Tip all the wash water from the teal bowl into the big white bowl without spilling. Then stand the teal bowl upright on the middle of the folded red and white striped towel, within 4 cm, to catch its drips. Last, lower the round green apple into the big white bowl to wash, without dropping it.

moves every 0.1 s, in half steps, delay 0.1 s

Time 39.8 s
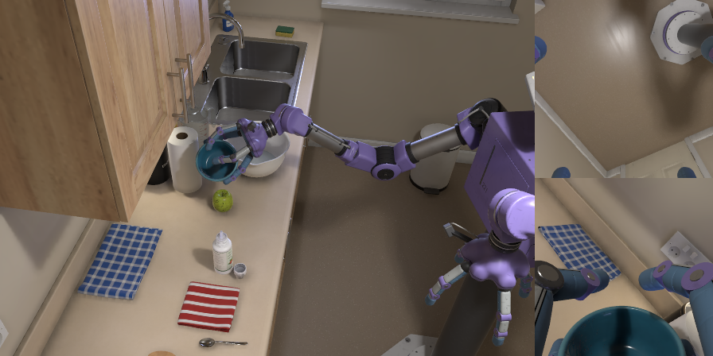C542 R460769569412531464470522593117t500465679i535500679m502602681r397494681 L623744425500600500490500599195t500610679i610500679m500390679r390500679

R477484379498488503500
R477478379496490502500
R479476377496492502500
R480474379496492502500
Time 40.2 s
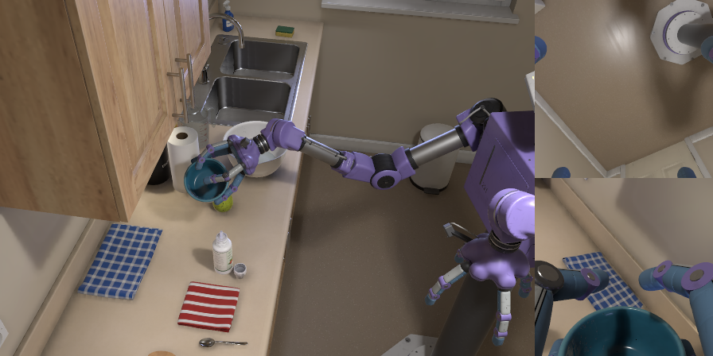C542 R456766546414528457463524590117t500465679i535500679m502602681r397494681 L623744425500600500490500599195t500610679i610500679m500390679r390500679

R482476380497492500500
R483482378496494499500
R486490378491494499500
R492508379488494496500
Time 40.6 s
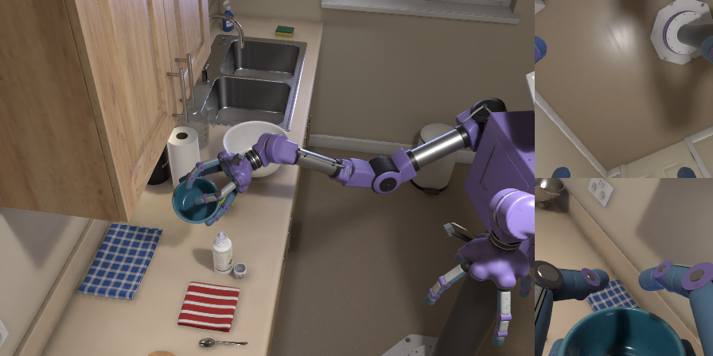C542 R452761519417526451458527587117t500465679i535500679m502602681r397494681 L623744425500600500490500599195t500610679i610500679m500390679r390500679

R497524386486494492500
R507548393481492489500
R516564401478492487500
R524584414474492484500
